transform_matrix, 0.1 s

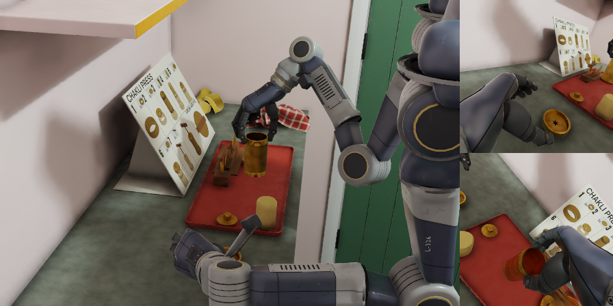R 465 -239 970, 0 0 -100, 87 49 0, 50, tips 15 14 124, 24 79 126, 6 78 125, -10 43 56, -22 42 51. L 441 116 876, 1 -79 -61, -96 16 -23, 85, tips 15 3 124, 21 -97 126, 4 -97 125, -13 -97 122, -28 -98 106. Base. Camera 121 926 1511, 30 -85 -44, -94 -35 3
right matrix: -0.490 0.872 0.001 0.465 0.872 0.490 0.004 -0.239 0.003 0.002 -1.000 0.970; gripper: 0.050; thumb: 0.015 0.014 0.124; index: 0.024 0.079 0.126; middle: 0.006 0.078 0.125; ring: -0.010 0.043 0.056; little: -0.022 0.042 0.051
left matrix: -0.285 -0.958 0.014 0.441 -0.592 0.164 -0.789 0.116 0.754 -0.234 -0.614 0.876; gripper: 0.085; thumb: 0.015 0.003 0.124; index: 0.021 -0.097 0.126; middle: 0.004 -0.097 0.125; ring: -0.013 -0.097 0.122; little: -0.028 -0.098 0.106
base: 0.000 0.000 0.000

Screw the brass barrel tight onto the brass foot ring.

right matrix: -0.712 0.702 -0.002 0.461 0.702 0.712 0.002 -0.206 0.003 0.000 -1.000 0.987; gripper: 0.035; thumb: 0.016 0.036 0.120; index: 0.023 0.067 0.124; middle: 0.006 0.068 0.123; ring: -0.010 0.042 0.056; little: -0.021 0.041 0.051
left matrix: -0.286 -0.958 0.015 0.441 -0.592 0.165 -0.789 0.116 0.754 -0.234 -0.614 0.876; index: 0.021 -0.096 0.126
